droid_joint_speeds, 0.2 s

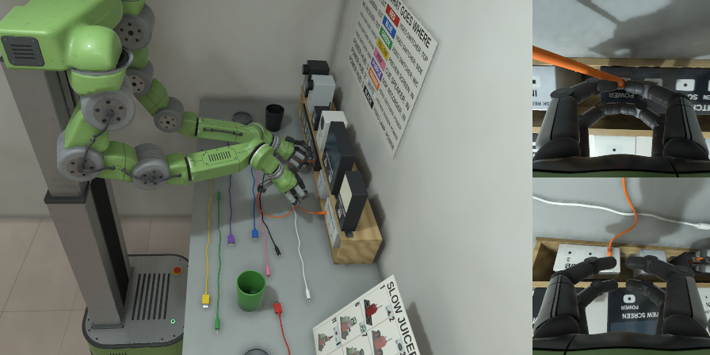R joints -15 -31 83 41 12 -62 -66, 601 -70 114, 64 11 -76, -17 99 0, 10, tips 18 -13 131, 18 13 131, -18 14 131, -18 -13 131. L joints 0 -4 24 62 10 -19 -91, 686 188 52, 91 -3 -41, 3 100 0, 6, tips 17 10 130, 18 -12 130, -18 -5 129, -18 5 129. Torso joints 809. Base. Camera 320 -1017 1070, 12 73 -68, 99 -8 9

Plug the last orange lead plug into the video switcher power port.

[0.00, -0.01, 0.00, 0.00, 0.00, 0.00, 0.00, 0.92, 0.000, 0.000, 0.000, 0.000, 0.000, 0.000, 0.000, 0.000, 0.000, 0.000, 0.000, 0.000, -0.01, 0.03, 0.00, -0.02, -0.04, 0.00, 0.04, 1.00, 0.000, 0.000, 0.000, 0.000, 0.000, 0.000, 0.000, 0.000, 0.000, 0.000, 0.000, 0.000, 0.000, 0.000, 0.000, 0.00]
